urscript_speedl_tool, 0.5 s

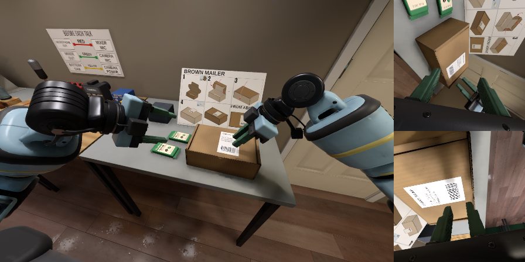R 130 291 313, -47 87 16, -24 5 -97, 24. L -85 228 295, 67 56 48, 38 -82 42, 66. Base. Camera 445, 0 63 78, 100 0 0

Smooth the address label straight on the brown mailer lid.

speedl(in_tool([0.132, 0.080, -0.165, 0.42, 0.09, -0.56]), a=5) # right
rq_move(105) # right
speedl(in_tool([0.000, 0.000, 0.000, 0.00, 0.00, 0.00]), a=5) # left
rq_move(103) # left
set_base([0.000, 0.000, 0.000])
